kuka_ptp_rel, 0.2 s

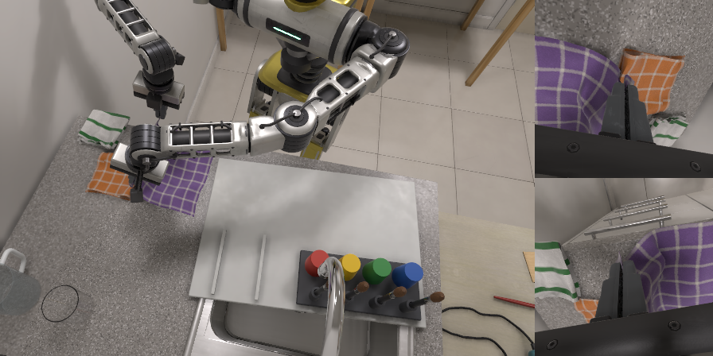R joints 109 52 -106 124 -89 92 -129, 371 -224 262, 7 -19 -98, -33 92 -21, 2. L joints 88 -12 -85 41 93 -69 -109, 557 -155 253, 14 -39 -91, 31 -86 41, 2. Torso joints 429. Base. Camera 730 299 1011, -41 -22 -89, -52 85 3

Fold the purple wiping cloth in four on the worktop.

R: PTP_REL {A1 0.02, A2 -2.54, A3 0.25, A4 0.46, A5 -0.09, A6 0.63, A7 2.94}
R: GRIP(0.0)
L: PTP_REL {A1 -0.30, A2 3.17, A3 -0.25, A4 4.88, A5 -0.62, A6 0.66, A7 1.54}
L: GRIP(0.9)
